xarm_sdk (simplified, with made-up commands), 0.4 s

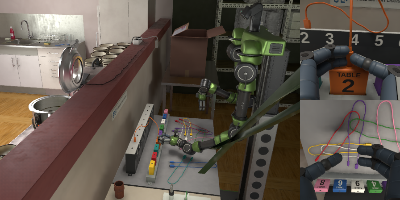R 287 -259 188, 1 2 -100, -17 98 2, 25, tips 0 -22 130, 12 20 130, -12 20 130. L 575 92 116, 99 0 15, 1 -100 -5, 2, tips 0 9 126, 12 -10 131, -12 -11 131. Base. Camera 360 1747 1097, 15 -91 -39, -99 -17 1
right.set_servo_cartesian([286.9, -259.2, 188.2, 178.7, 0.6, -169.9])
right.set_gripper_position(167)
right.move_thumb(0.0, -21.7, 129.7)
right.move_index(11.5, 20.2, 130.5)
right.move_middle(-11.5, 20.2, 130.5)
left.set_servo_cartesian([574.6, 92.0, 116.0, -17.8, -80.8, -161.7])
left.set_gripper_position(11)
left.move_thumb(0.0, 8.7, 126.0)
left.move_index(11.5, -9.6, 131.0)
left.move_middle(-11.5, -10.7, 130.6)
base.move(0.0, 0.0, 0.0)

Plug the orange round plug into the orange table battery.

right.set_servo_cartesian([288.7, -259.6, 187.7, 178.6, 0.5, -169.9])
right.set_gripper_position(171)
right.move_thumb(0.0, -22.0, 129.8)
right.move_index(11.5, 20.7, 130.6)
right.move_middle(-11.5, 20.7, 130.6)
left.set_servo_cartesian([573.1, 93.0, 114.0, -19.6, -81.7, -159.9])
left.set_gripper_position(0)
left.move_thumb(0.0, -0.8, 119.5)
left.move_index(11.5, 0.3, 123.9)
left.move_middle(-11.5, 0.4, 124.4)
base.move(0.0, -0.1, 0.0)
